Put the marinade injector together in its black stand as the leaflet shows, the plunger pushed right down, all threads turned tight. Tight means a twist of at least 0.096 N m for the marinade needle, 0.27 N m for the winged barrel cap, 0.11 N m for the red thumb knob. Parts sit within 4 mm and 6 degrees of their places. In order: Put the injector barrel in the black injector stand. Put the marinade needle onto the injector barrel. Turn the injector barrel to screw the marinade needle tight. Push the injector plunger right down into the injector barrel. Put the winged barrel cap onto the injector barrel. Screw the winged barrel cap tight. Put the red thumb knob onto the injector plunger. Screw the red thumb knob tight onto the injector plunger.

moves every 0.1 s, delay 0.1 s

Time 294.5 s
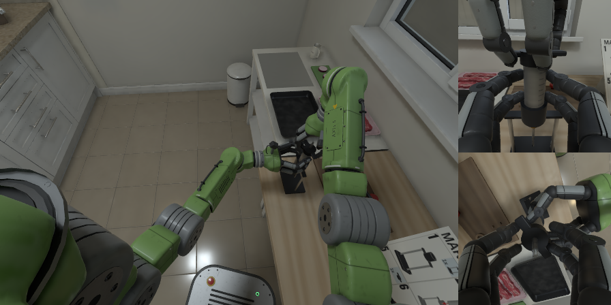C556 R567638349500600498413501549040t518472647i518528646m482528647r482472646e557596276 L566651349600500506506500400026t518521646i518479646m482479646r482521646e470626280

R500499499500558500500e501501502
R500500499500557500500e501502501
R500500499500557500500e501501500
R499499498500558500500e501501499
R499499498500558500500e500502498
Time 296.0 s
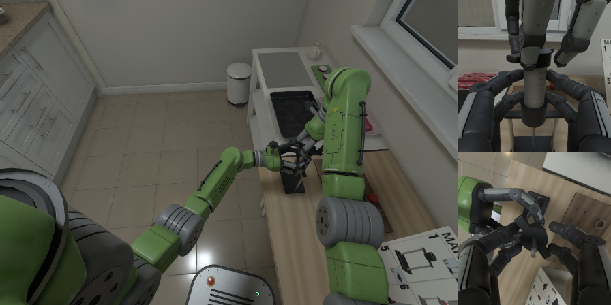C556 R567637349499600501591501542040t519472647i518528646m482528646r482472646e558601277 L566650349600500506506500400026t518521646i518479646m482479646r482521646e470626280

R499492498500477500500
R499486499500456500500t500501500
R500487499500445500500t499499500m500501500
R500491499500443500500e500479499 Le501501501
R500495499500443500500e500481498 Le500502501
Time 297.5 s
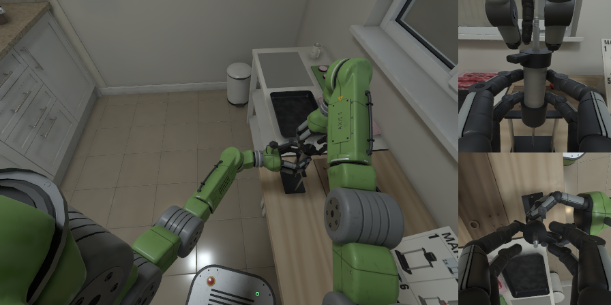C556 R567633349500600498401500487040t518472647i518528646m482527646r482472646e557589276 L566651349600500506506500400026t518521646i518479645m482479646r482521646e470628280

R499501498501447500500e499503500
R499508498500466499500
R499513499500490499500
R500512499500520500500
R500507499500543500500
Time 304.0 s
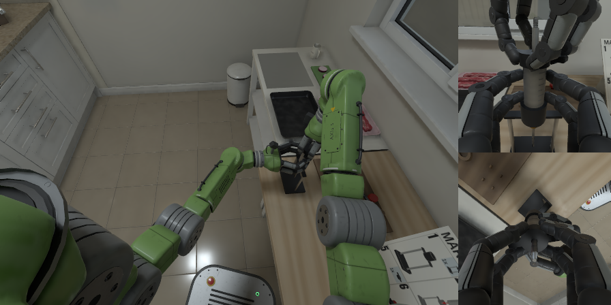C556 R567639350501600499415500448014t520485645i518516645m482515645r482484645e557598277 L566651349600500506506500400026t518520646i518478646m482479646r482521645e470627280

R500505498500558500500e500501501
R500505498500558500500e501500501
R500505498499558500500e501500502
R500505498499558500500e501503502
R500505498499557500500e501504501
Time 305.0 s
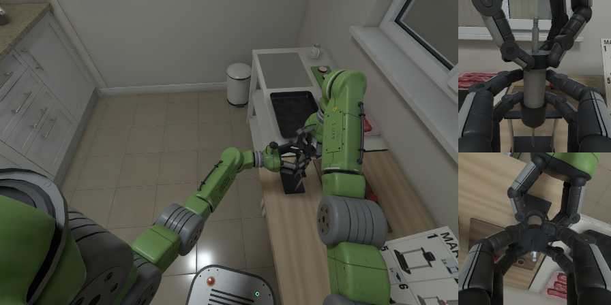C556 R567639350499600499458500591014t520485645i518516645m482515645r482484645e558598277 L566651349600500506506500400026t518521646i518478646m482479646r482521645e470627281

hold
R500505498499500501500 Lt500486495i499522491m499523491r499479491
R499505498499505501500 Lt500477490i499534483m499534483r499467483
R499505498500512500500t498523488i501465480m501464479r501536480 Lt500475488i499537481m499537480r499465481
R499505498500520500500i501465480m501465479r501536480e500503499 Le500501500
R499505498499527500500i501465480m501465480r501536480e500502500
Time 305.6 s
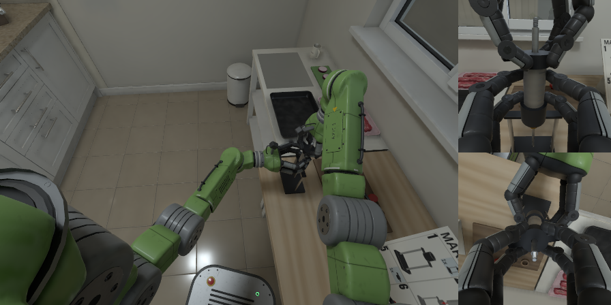C556 R567639350499600500474500597014t520485645i518516645m482515645r482484645e558599277 L566651349600500506506500400025t518520646i518479646m482479646r482520645e470627280

R499505498499530501500i501465480m501465480r501536480e501504501
R499505498500531501500i501465480m501465480r501536480e501504500 Lt500476489
R499505498500531500500i501465480m501465480r501536480e500503499
R499505498499530500500i501465480m501465480r501536480e500503500 Li499538479m499538479r499467483
R499505498499519501500i501465480m501465480r501535480
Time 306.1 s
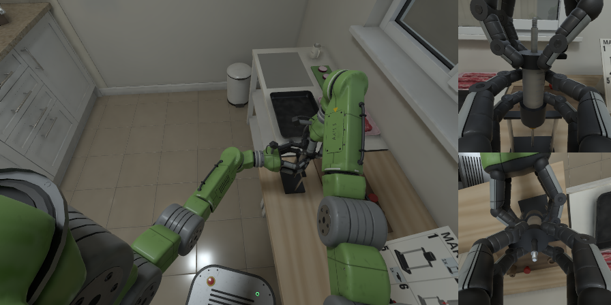C556 R567639350499600500528500596015t519485645i518516645m482516645r482484645e558599277 L566651349600500505505500400025t518518645i518478646m482478646r482518643e470627281

R499505498500508501500i501465481m501465480r501535480
Ri502465480m502465480r502536480 Lt500478490i499539478m499539478r499468485
Ri502465480m502465480r502536480
Ri502465480m502465480r502535480 Lt500483493i500531485m500531485r500475490
Ri502465481m502465480r502535480 L499499500500498500500t500494498i500511496m500511496r500491497
R499504498499500500500i502465481m502465480r502535480 L499499500500497500500t500501500i500499500m500499500r500500501
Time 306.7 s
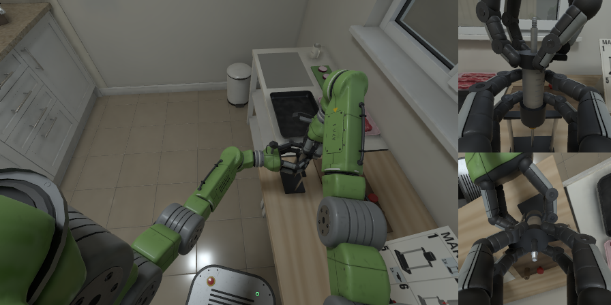C556 R567639350499600501533500594015t519485645i518516645m482516645r482484645e558599276 L566651349600500505505500400026t518519645i518477646m482478646r482519644e470627281

R499503498i502465481m502465480r502536480 Lt500501500i500499500m500499500r500501500
R499502498i502465480m502465479r502536479 Lt500501500i500499500m500499500r500501500
R500501498i502465480m502465479r502536479 L500499500t500501500i500498500m500498500r500501500
R500499498i502465480m502465479r502536479 Lt500505500i500494500m500494500r500505500
R499499498i502465480m502465479r502536479 Lt500514501i500489500m500489500r500514502
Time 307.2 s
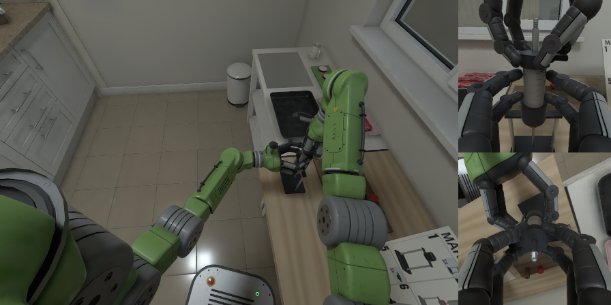C556 R568639349499600500533501594015t519485645i518516645m482515645r482484645e558599276 L566650349600500507507500400034t518523645i518474647m482474647r482523645e470627279

Rt498521490i502468483m502468482r502533482 Lt500522501i500485500m500485500r500522502
Rt498515493i502475488m502475488r502526488 Lt500515501r500516502
Ri502475489m502475488r502526488 Lt500506500r500507500
Rt498516493i502474488m502474488r502526488
Ri502474488m502474487r502526487 Lt500499500r500499500
Ri502474487m502474487r502526487 L500500499
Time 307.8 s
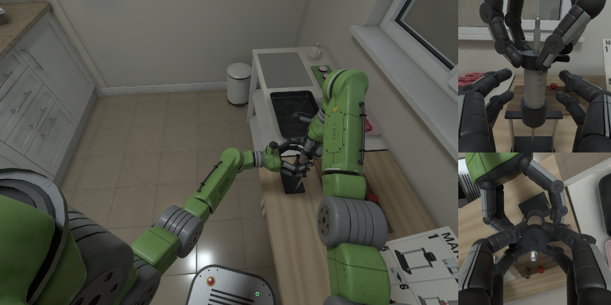C556 R567639349499600500533501594016t519484645i518516645m482516646r482484645e558598276 L566650349600500508508500400066t518541646i518459647m482459647r482541647e470627279

Ri502474488m502474487r502526487
Ri502474488m502474487r502526487 L500500499
Ri502474488m502474487r502526487
Ri502474488m502474487r502526487
Ri503474488m503474487r502527487
Rt499509497i501486495m501486495r501514495 L498499499
R500500499500498500500t500499500i500499500m500499500r500501500 L495499499
R500500499500497500500i500501500m500501500r500499500 L490499498
R499500499500496500500t500499500i500501500m500501500r500499500 L484500498
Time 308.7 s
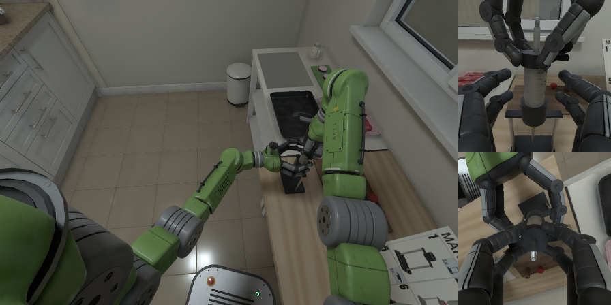C556 R567639349499600500532501595018t519482646i518517646m482517646r482482646e558598276 L565651349600500508508500400066t518541646i518459647m482459647r482541647e469627278

Rt500498500i500501500m500501500r500499500 L484500498
Rt500497500i500502500m500502500r500498500
Rt499490500i500509500m500510500r500490500
Rt499484500i500518500m500519500r500482500
Rt500482500i500524499m500525499r500479500
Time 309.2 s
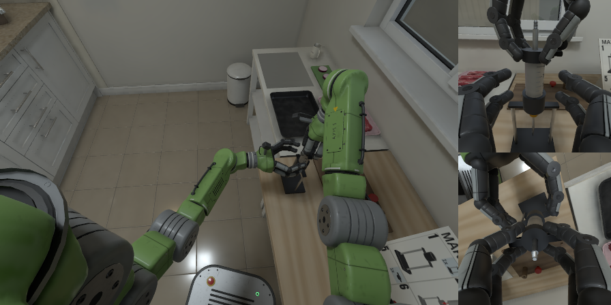C556 R567639349499600500529501596038t518472646i518527646m482527646r482473646e558598276 L561651349600500508508500400066t518541646i518459647m482459647r482541647e467628277

Ri500515500m500515500r500486500 L499499499
R500499498i500506500m500506500
Rt500498501i500500501m500499501r500498501 Lt500498500i500502500m500502500r500498500
R500495499 L499499499t500495500i500505500m500505500r500495500
R499490499e501490501 L498499499t500495500e500501501
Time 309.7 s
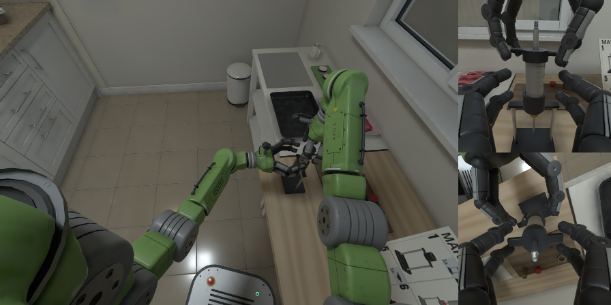C556 R567639349499600500529501596064t519460647i518541646m482541646r482459646e558598276 L560651349600500508508500400064t518540646i518460647m482460647r482540647e467628277

R499482499r500501500e500493501 L497499499t500495500i500505500m500505500r500495500e500498501
R501475499500499500500 L495500499t500499500i500502500m500502500r500498500
R510472499500492501500 L493500498t500495499i500507499m500507499r500493499
R520476497500482502500 L493499498t500499500i500501500m500501500r500499500
R535496494500471502500 L493499499t500496500i500506499m500506499r500494499
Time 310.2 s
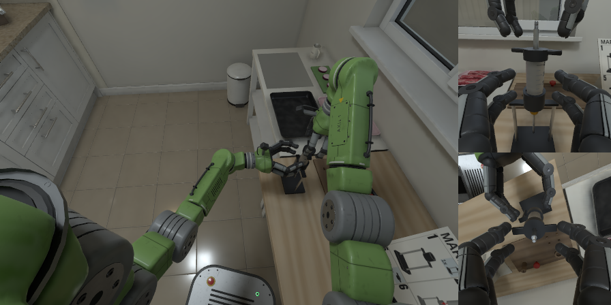C556 R572627349498600500517501599064t519460647i518540647m482540647r482460647e560590277 L558651349600500508508500400050t518533646i518468646m482468646r482532646e466628276

R547518492500463502500 L493500499t500500501i500499500m500499500r500501500
R552532490500460502500 L493498500
R552535489500459501500 L493495501t500501500
R551536488500460500500 L494493502500499499500
R550535486501461499500 L494491503500498498500
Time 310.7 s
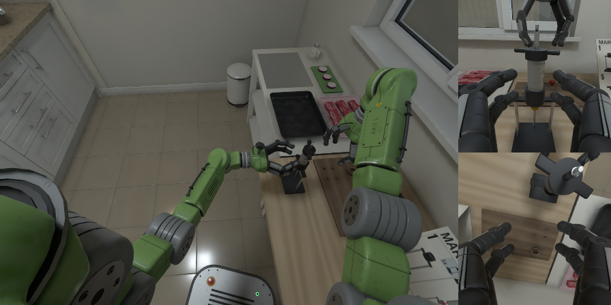C556 R595640345495600497454501589064t519460647i518540647m482540647r482460647e571593276 L554650349600500508508500400050t518533647i518467646m482467646r482533646e464628275

R550535484501462499500 L496489503
R550535482501462499500 L497488502
R551535481502462499500 L498488501500500499500
R550535480502463498500 L499488500
R549536479503465498500 L500489498
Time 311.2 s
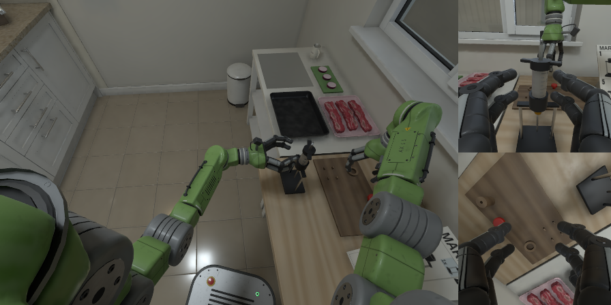C556 R625661336498600496405499532064t519460647i518540647m482540647r482460647e582597275 L553644351600498509509500400050t518533647i518467646m482467646r482533646e464628274

R546537479504468498500e520520493 L501491495500501501500e500498500
R535540482503476499500e516523494 L501493493500502501500e500496499
R523538487502484498500 L500495493500502501500e500496500
R511527493502492498500 L499497495500502501500e500498500
R502514498
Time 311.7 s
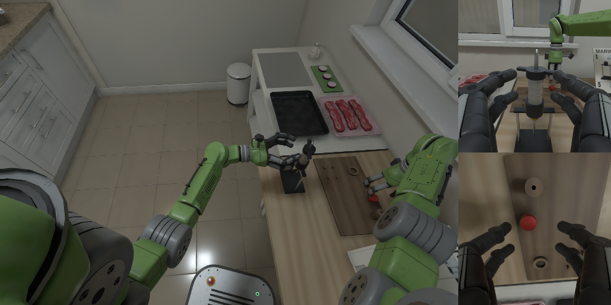C556 R641679328499600499400499494064t519460647i518540647m482540647r482460647e590604272 L553640348600500507507500400050t518533647i518467646m482467646r482533646e463625273

R499505500501500499500 L498498499
L499497499
R499500499
hold
L499499499
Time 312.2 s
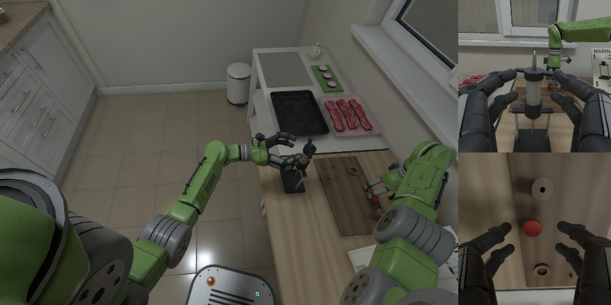C556 R642681328500600500400500494064t519460647i518540647m482540647r482460647e590605272 L554639348600500506506500400050t518533647i518467646m482467646r482533646e463625273

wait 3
L498499499
hold
L498499499
hold
hold
R497499497500497500500
R494498493500493500500
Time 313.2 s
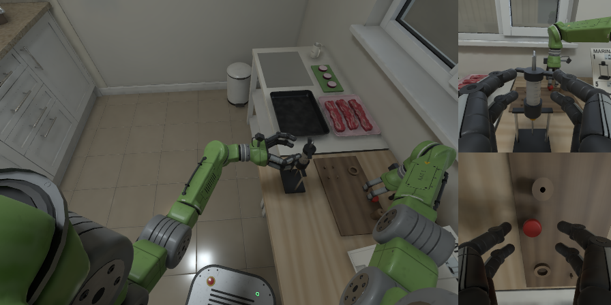C556 R641681328500600500400500491064t519460647i518540647m482540647r482460647e589605272 L553639348600500506506500400050t518533647i518467646m482467646r482533646e463625273

R488498489499480500500
R483498486499467499500
R483499482499456499500
R489499478500451500500
R499499476500454501500e495496486
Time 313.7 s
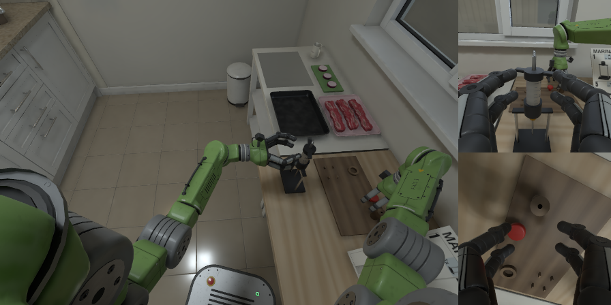C556 R635680320501600500424501436064t519460647i518540647m482540647r482460647e582608264 L553639348600500506506500400050t518533647i518467646m482467646r482533646e463625273

R508500476500462501500e501493489 Le500501501
R510500481500475501500
R507501486500487501500
R504499492 L499498500
R500499496
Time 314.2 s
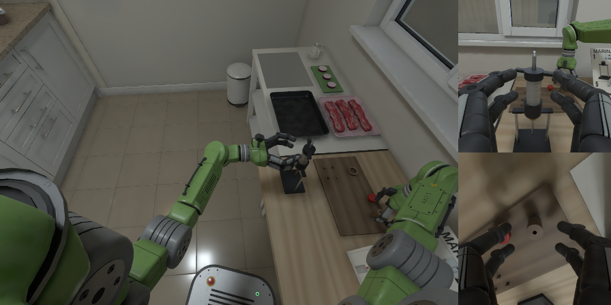C556 R639682311500600500455500410064t519460647i518540647m482540647r482460647e583607260 L553640348600500506506500400050t518533647i518467646m482467646r482533646e463626273

hold
hold
hold
R502495505499496499500
R505491513499489497500
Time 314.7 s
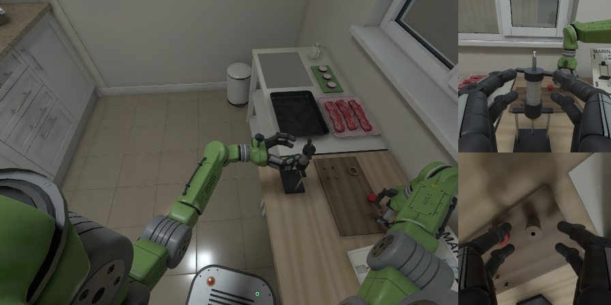C556 R640680313501600499459500409064t519460647i518540647m482540647r482460647e583606260 L553640348600500506506500400050t518533647i518467646m482467646r482533646e463626273

R508486524499477496500e508495517 Le500499501
R509485532499467496500e510493522
R507496531500469499500
R501511524501477503500
R498514514501488504500
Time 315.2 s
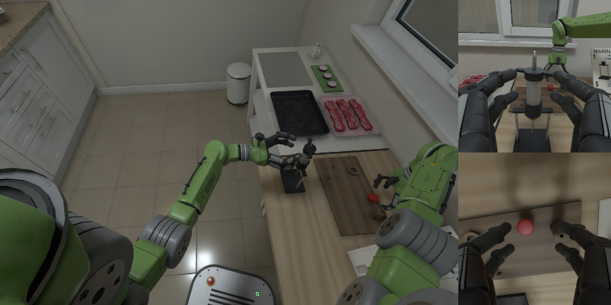C556 R643679327502600500505500400064t519460647i518540647m482540647r482460647e589601271 L553639348600500507507500400050t518533647i518467646m482467646r482533646e463625273

R498508507501496503500
R499503502
R499500500
hold
hold
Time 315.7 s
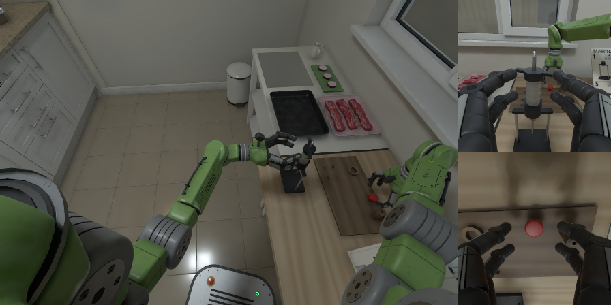C556 R643681328500600500506500400064t519460647i518540647m482540647r482460647e591601273 L553639348600500506506500400050t518533647i518467646m482467646r482533646e463625273

hold
R499510500t500506500i500494500m500494500r500506500
R499520499t500511500i500489500m500489500r500511500e501515502 Le500499501
R498522499t500512500i500488500m500488500r500512500
R498518499t500513500i500488500m500488500r500512500
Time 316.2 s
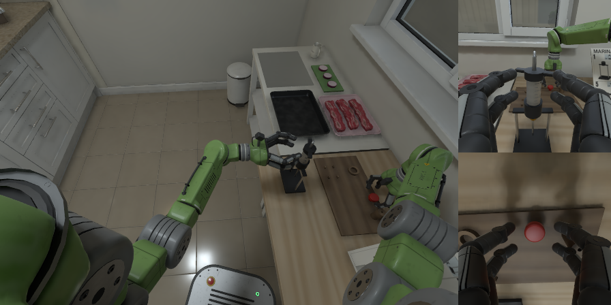C556 R643687329500600500506500400046t519469647i518531647m482530647r482469647e592604274 L553638348600500507507500400050t518533647i518467646m482467646r482533646e463624273

R498510499t500513500i500488500m500488500r500512500
R499504499t500513500i500487500m500488500r500512500
Rt500506500i500489500m500494500r500511500
Rt500504500i500494500m500494500r500506500
Rt500504499i500496499m500495499r500504499
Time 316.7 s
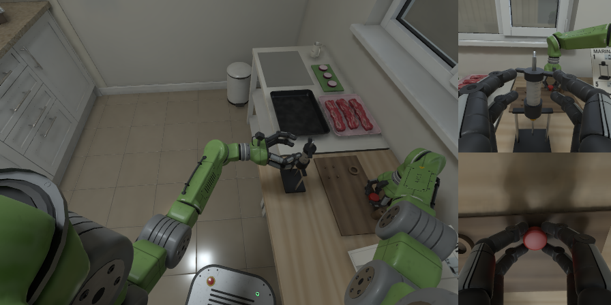C556 R643690329500600500506500400016t519484647i518516647m482517647r482484647e592605274 L553638348600500506506500400050t518533647i518467646m482467646r482533646e463624273

Rt500508497i500491496m500490496r500508496
Rt500508497i500490496m500489496r500510496
Rt500506498i500493497m500492497r500506497
Rt499505498i500495498m500494498r500505498 L501499499t500497500i500502500m500502500r500498500
R499495499t499504498r500504498 L513499500t500495500i500504500m500504500r500496500
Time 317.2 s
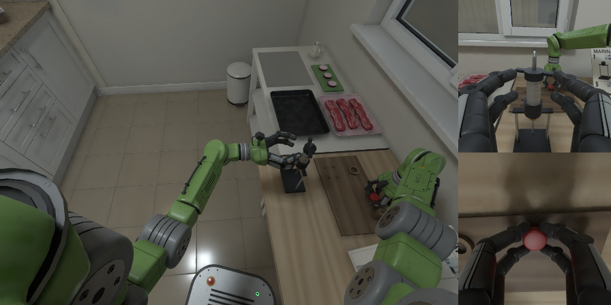C556 R643690329500600500506500400012t519487647i518515646m482515646r482485646e592605274 L554638348600500507507500400050t518533647i518467646m482467646r482533646e463624273

R498488499500499500500 L525500502t500495500i500504500m500504500r500496500
R497476502500497499500 L527500502t500495500i500505500m500504500r500496500
R494464507500494499500t500506498i500493497m500492497r500507498 L521500501t500495500i500504500m500504500r500496500
R483456518500488499500t500508497i500490496m500490496r500509497 L512499500t500495500i500504500m500504500r500496500
R472452529500481499500t500509496i500489495m500487495r500512496 L505498499t500495500i500504500m500504500r500496500
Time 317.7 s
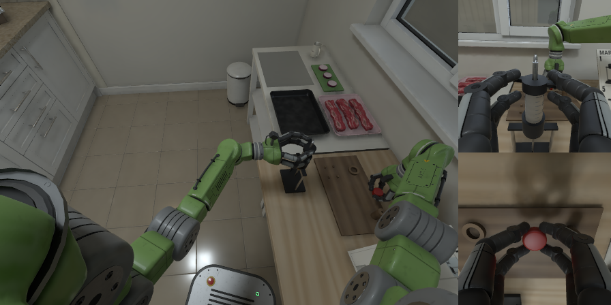C556 R638674334501600501519501402011t519487646i518514646m482515646r482486646e588601274 L565638349600500506506500400034t518524647i518474646m482474646r482526646e468624278

R463453535500479499500r500511496 L500499499t500495500i500504500m500504500r500496500
R458455536500480499500i500489496m500489496 Lt500495500i500504500m500504500r500496500
R454457533500482500500 Lt500495500i500504500m500504500r500496500
R452457528500485500500m500488495 Lt500495500i500504500m500504500r500496500
R450457522500489500500 Lt500495500i500504500m500499500r500501500
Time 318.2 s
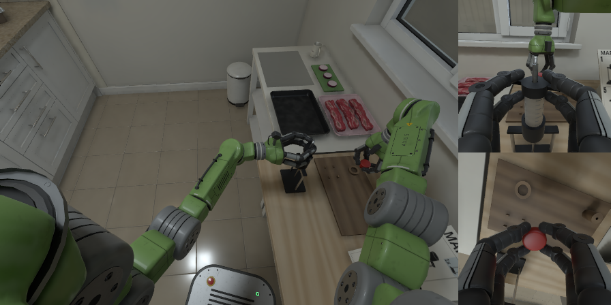C556 R615651351503600502550500413009t519488646i518514645m482514646r482486646e579591280 L566638349600500506506500400020t518516647i518480646m482478647r482523647e468623277

R448456518500492500500 Lt500495500i500504500m500499500r500501500
R446455513499494501500 Lt500495500i500504500
R446456507499496501500 Lt500495500i500504500
R446456501499499501500 Lt500495500i500504500
R445456496499502501500 Lt500495500i500504500
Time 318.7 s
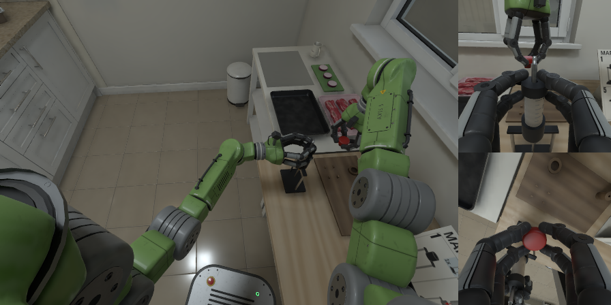C556 R591630355503600502556500417009t519488646i518514645m482514646r482486646e567581281 L566638349600500506506500400008t518509647i518485646m482476647r482524647e468623277

R445457490499504502500 Lt500501500i500504500
R447462485498506502500 Li500504500
R456476483498507502500 Lt500495498i500503499m500505499r500495499
R467491484498506502500 Lt500491496i500508496m500510497r500490497
R482502490 Lt500489496i500510495m500512496r500488496
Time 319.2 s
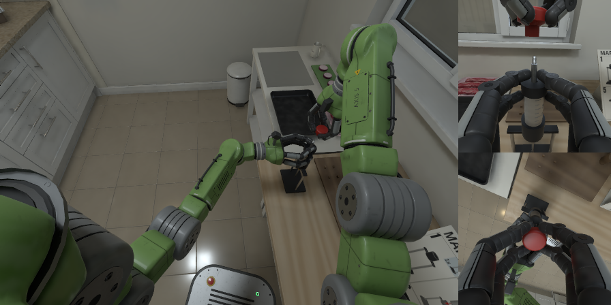C556 R565615348500600501547501412009t519488646i518513645m482514646r482486646e557577275 L566638349600500506506500400004t518507646i518488646m482477646r482521646e469623278

R494506496 Li500511495m500512496r500490497
R499506499 Lt500492497
R500503499500501500500
R500501499500501500500
hold
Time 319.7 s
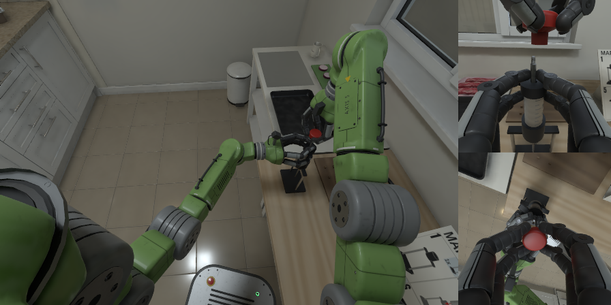C556 R565617348500600500546500411009t519488646i518513645m482514646r482486646e556579275 L566638349600500506506500400003t518507647i518488646m482478646r482521646e468623277

hold
hold
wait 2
R499499498 L500500499
hold
hold
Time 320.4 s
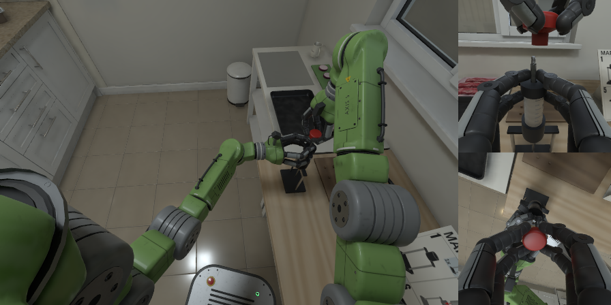C556 R565617348500600500546500411009t519488646i518513645m482514646r482486646e557579275 L566638349600500506506500400003t518507647i518488646m482478646r482521646e469623278

hold
R501501501500478500500
R503503502500456500500
R504504502500448500500
R503504502500447499500
R503504501500447499500
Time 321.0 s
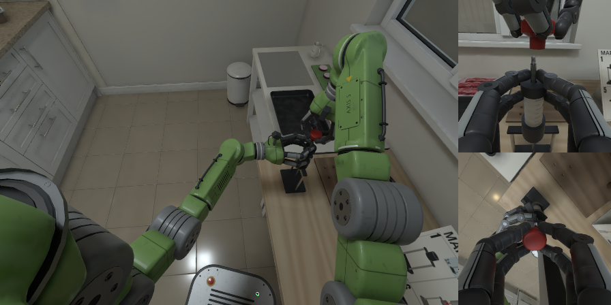C556 R566619349501600500592499462009t519488646i518513645m482514646r482486646e557577276 L566638349600500506506500400003t518507647i518488646m482478646r482521646e469623278

R502503501500450499500
R502503500500469500500
R500502500500488500500
R500503499
R500503499
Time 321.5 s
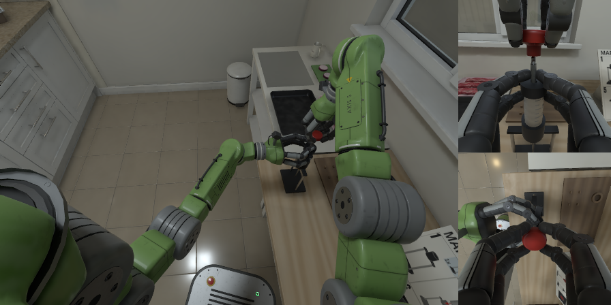C556 R567621350501600500600499509009t519488646i518513645m482514646r482486646e557577276 L566638349600500506506500400003t518507647i518488646m482478646r482521646e469623278

R500502499
hold
hold
R499501499 Lt500490495i500512495m500514496r500489496
R499503499500501500500 Lt500487494i500516493m500517494r500485495
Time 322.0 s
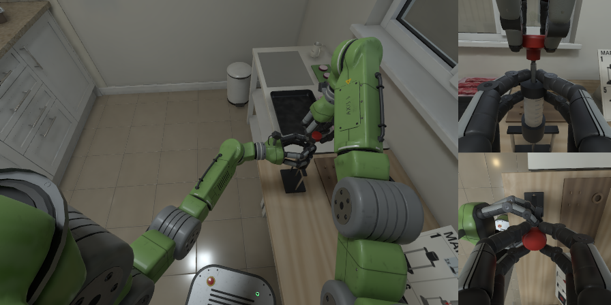C556 R567622350501600500600499509009t519488646i518514645m482514646r482486646e557578276 L566638349600500506506500400003t518507646i518488646m482478646r482521646e469623278

R499503499500506500500 Lm500518494r500484495
R500500499500514500500
R500501499500531500500 Lr500485495
R500501499500547500500
R500500499500555500500
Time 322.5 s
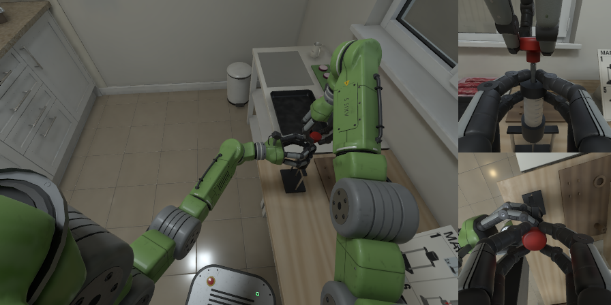C556 R567622350501600499594499467009t519488646i518513645m482514646r482486645e557581277 L566638349600500506506500400003t518507646i518488646m482478646r482520646e469624278

R500501499500557500500
R499501499500557500500
R499501499500557500500
R499501499500557500500e501506503
R500501499500558500500
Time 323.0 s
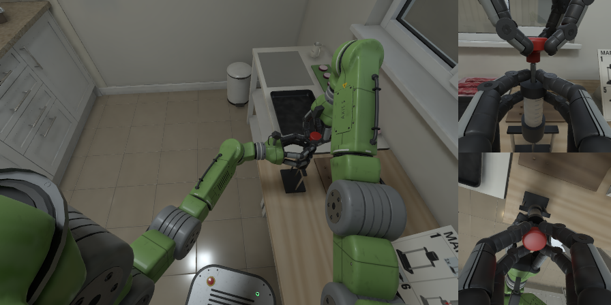C556 R567623350500600499508499400009t519488646i518513645m482514646r482486645e558586278 L566638349600500506506500400003t518507646i518488646m482478646r482520646e469624278

R500501498499558500500e501501501 Le500500501
R500500499499557500500e501499501
R499500499500556500500e500501501
R499501499500557500500e500502501
R499501499500557500500e500501500
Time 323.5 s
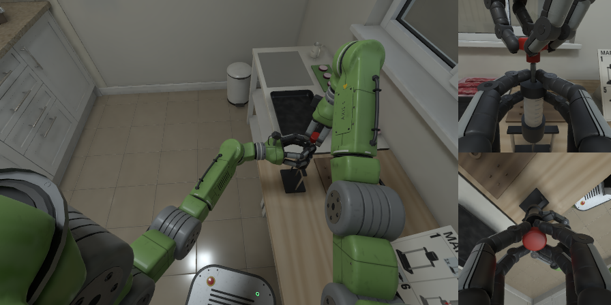C556 R567623350499600500424499435009t519488645i518513645m482514646r482486645e558586278 L566638349600500506506500400003t518507646i518488646m482478646r482520646e469624278

R500501499500557500500e500501501
R500500499500557500500t499508497e500501500
R499500499500557501500i500489495r500511495e500502500
R499501499500557501500
R499501499500557500500r500511496e500503500
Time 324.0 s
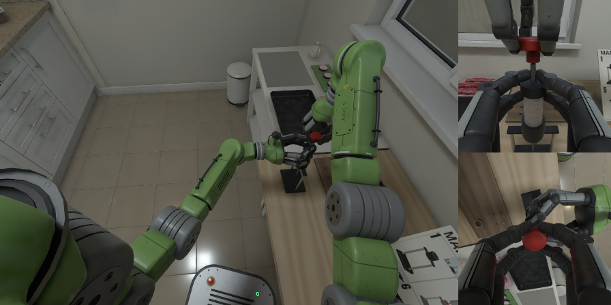C556 R567622350499600501406499533009t519488645i518513645m482514646r482486645e558587278 L566638349600500506506500400003t518507646i518488646m482478646r482520646e469624278

R500500499500556500500e499501500
R499500499500557500500t499509497i500488496m500487495r500512496e500501501
R499500499500557500500e500502501
R500500499500557500500e500501501
R500501499501557500500e500501501
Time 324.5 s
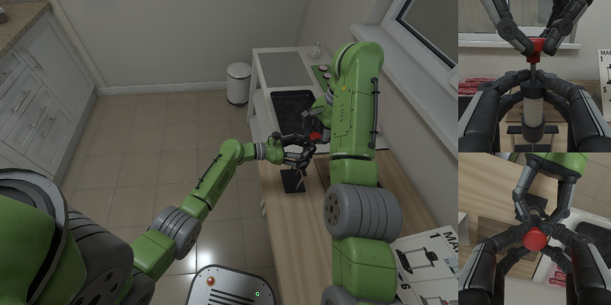C556 R567623350500600501491499600009t519488646i518514646m482514646r482486645e558588278 L566639349600500506506500400003t518507646i518488646m482478646r482520646e469624278

R500501499501557500500t499507497i500490496m500489496r500509496e500500501
R499501499500557500500t499506497i500491496m500490496r500508497e500501502
R499501499500557500500t499505498i500492497m500491497r500507498
R500500499500557500500i500493497m500492497
R500501499500553500500t499506498i500491497m500490496r500508497
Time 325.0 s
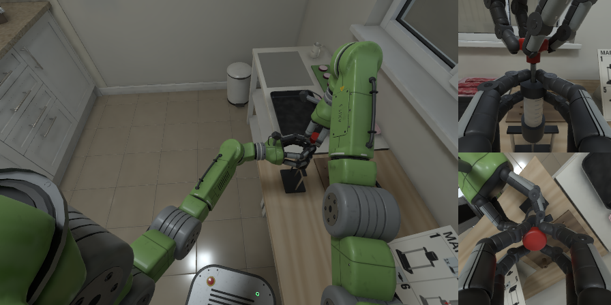C556 R567623350501600500581499558010t519488646i518514646m482515646r482486645e558589279 L566639349600500506506500400003t518507646i518488646m482478646r482520646e469624278

R500501499500534500500
hold
hold
hold
Rt500505498i500493497m500492497r500507498
R499500499500497500500t500499499i500499499m500498499r500501499
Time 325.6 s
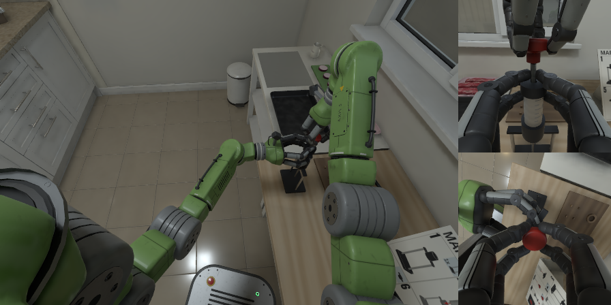C556 R567623350501600500591499541010t519487646i518514646m482515646r482486645e558589279 L566639349600500506506500400003t518507646i518488646m482478646r482520646e469624278

R499500499500485500500t499493501i500506501m500505501r500494501
R500501499500472500500t499491501i500508501m500507501r500492501
R500500499500457500500t499491501i500508501m500508501r500492501
R500499499501445500500t500495500i500506500r500496500
R499498499501440500500t500499500i500502500m500502500r500499500
